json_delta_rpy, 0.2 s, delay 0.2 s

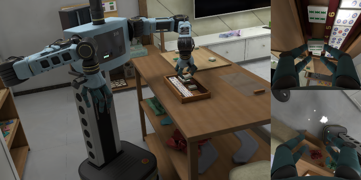R 373 -329 188, 0 0 -100, -100 -1 0, 56, tips 19 -36 131, 19 36 131, -19 36 131, -19 -36 131. L 349 308 77, -25 37 -89, -58 -80 -17, 36, tips 18 26 131, 19 -26 131, -19 -19 130, -19 20 130. Base. Camera 1112 -862 648, -64 64 -42, 74 67 -11

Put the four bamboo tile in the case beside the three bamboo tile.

{"left": {"position": {"x": 4.0, "y": 0.3, "z": -11.1}, "rotation": {"roll": 0.5, "pitch": 0.2, "yaw": 0.0}, "grip": 0.19, "index": {"index_x": 0.0, "index_y": -1.1, "index_z": -0.9}, "middle": {"middle_x": 0.0, "middle_y": -1.3, "middle_z": -0.8}, "ring": {"ring_x": 0.0, "ring_y": 1.3, "ring_z": -0.1}}}
